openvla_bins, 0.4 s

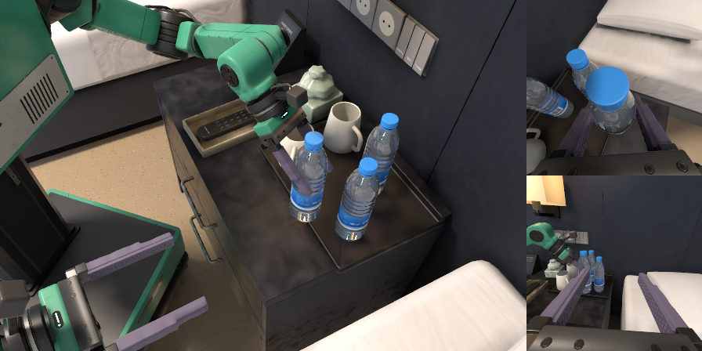R -96 111 498, 85 -34 39, 51 69 -51, 80. L 93 3 770, 54 78 30, -62 61 -49, 55. Camera 789, 0 -62 -79

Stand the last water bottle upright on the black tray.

128 128 128 128 128 128 255 156 96 173 127 114 111 142
